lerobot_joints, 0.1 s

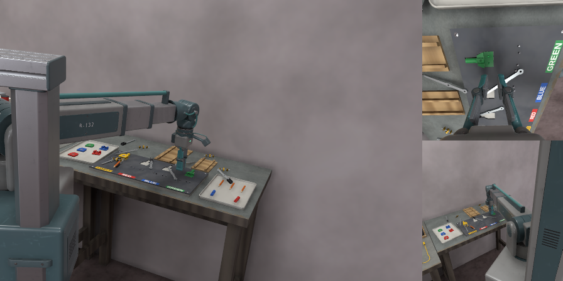R joints 43 87 100 100 0 -86 71, 532 -452 52, 0 -1 -100, -91 42 -1, 18. Torso joints 606. Base. Camera -797 -334 607, 94 -16 -31, -12 -98 13
{"j1.pos": 43.1, "j2.pos": 86.8, "j3.pos": 100.3, "j4.pos": 100.3, "j5.pos": -0.1, "j6.pos": -86.4, "j7.pos": 71.5, "grip.pos": 19, "t1.pos": 606.2, "forward.pos": 0.0, "left.pos": 0.0, "turn_left.pos": 0.0}

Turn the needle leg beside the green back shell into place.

{"j1.pos": 42.6, "j2.pos": 86.7, "j3.pos": 93.6, "j4.pos": 93.6, "j5.pos": -0.3, "j6.pos": -86.4, "j7.pos": 94.6, "grip.pos": 19, "t1.pos": 606.2, "forward.pos": 0.1, "left.pos": 0.1, "turn_left.pos": 0.0}
